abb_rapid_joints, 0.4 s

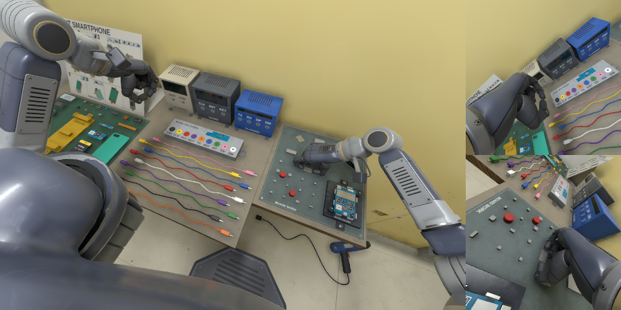R joints 39 56 -75 77 86 -74 -60, 494 -93 -4, 0 2 -100, 3 100 2, 18, tips 17 24 106, 17 70 108, 7 44 74, -10 40 66, -22 39 60. L joints 88 73 -49 113 77 -98 13, 390 393 236, 0 0 -100, -100 0 0, 0, tips 17 -38 104, 20 -55 107, 7 -45 63, -10 -43 56, -22 -42 51. Torso joints 519. Base. Camera 99 28 566, 52 21 -83, 37 -93 0
T_ROB_R: MoveAbsJ [39.3,56.2,-75.3,76.9,86.4,-74.0,-60.5], vmax, fine, tool0;
T_ROB_R: g_MoveTo 18.3;
T_ROB_R: Set_thumb [16.7,23.5,106.2];
T_ROB_R: Set_index [17.1,69.9,107.7];
T_ROB_R: Set_middle [6.5,43.7,74.0];
T_ROB_R: Set_ring [-9.9,40.2,65.8];
T_ROB_R: Set_little [-21.5,38.7,59.8];
T_ROB_L: MoveAbsJ [87.9,72.7,-48.9,113.2,77.2,-98.0,12.7], vmax, fine, tool0;
T_ROB_L: g_MoveTo 0.0;
T_ROB_L: Set_thumb [16.9,-38.4,104.3];
T_ROB_L: Set_index [19.9,-55.0,107.3];
T_ROB_L: Set_middle [6.7,-44.9,62.8];
T_ROB_L: Set_ring [-10.0,-43.1,55.9];
T_ROB_L: Set_little [-22.0,-41.5,51.0];
Set_torso [518.5];
Set_base [0.0,0.0,0.0];

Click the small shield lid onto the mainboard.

T_ROB_R: MoveAbsJ [39.3,56.1,-75.3,76.8,86.3,-74.0,-60.5], vmax, fine, tool0;
T_ROB_R: g_MoveTo 12.0;
T_ROB_R: Set_thumb [16.7,27.5,106.2];
T_ROB_R: Set_index [17.1,64.9,107.7];
T_ROB_R: Set_middle [5.8,43.8,73.5];
T_ROB_R: Set_ring [-10.0,40.5,65.8];
T_ROB_R: Set_little [-21.3,38.6,59.9];
T_ROB_L: g_MoveTo 0.1;
T_ROB_L: Set_thumb [20.4,-59.5,91.1];
T_ROB_L: Set_index [23.0,-36.8,95.8];
T_ROB_L: Set_middle [6.7,-44.2,63.4];
T_ROB_L: Set_ring [-9.9,-42.8,55.9];
T_ROB_L: Set_little [-21.7,-41.4,51.2];
Set_base [-0.1,0.0,0.0];
